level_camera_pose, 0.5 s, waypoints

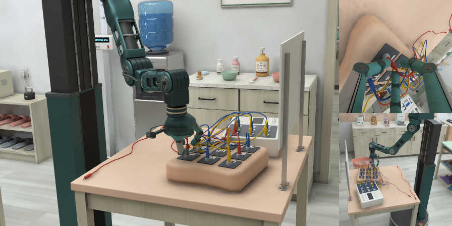R 39 441 1344, 20 76 62, 23 -65 72, 24, tips 0 -20 153, 17 10 152, -17 10 152. Base. Camera 552, -1 24 97, 100 4 0
R510610586520576562523435572024t500500500i500500500m500500500 B500500500

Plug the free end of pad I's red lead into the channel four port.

R510595583547575547535436568021t500501500i499499500m501500500
